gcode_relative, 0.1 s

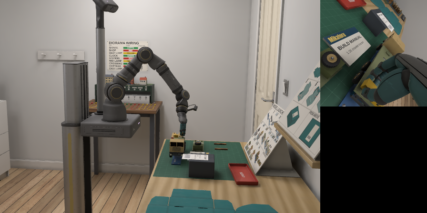R 445 -22 91, 0 1 -100, 0 -100 -1, 12, tips 13 27 104, 18 52 105, 3 52 105. Base. Camera 529 -1930 566, -11 98 -17, 99 11 1

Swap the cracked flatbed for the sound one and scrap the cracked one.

G91 G1 X0.7 Y0.4 Z-1.1 A0.0 B0.8 C1.5 S0.0
M100 (middle) 0.8 -1.1 0.0
